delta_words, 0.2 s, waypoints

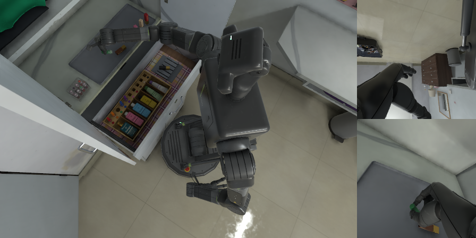R -374 1017 725, -2 100 -6, -65 3 76, 3, tips 16 34 124, 17 59 125, 7 45 63, -10 43 56, -22 41 51. L 379 1199 -21, 88 -34 34, -46 -80 39, 96, tips 15 12 123, 21 -106 124, 4 -106 125, -13 -107 122, -28 -104 102. Base. Camera 1815, 7 95 29, 100 -7 0

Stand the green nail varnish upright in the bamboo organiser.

R left 2 away 2 tipnear 10 ccw 1 tipleft 10 close 2t502515495i502485494m500500500r500500500l500500500 L near 1 tipaway 0 B500500500
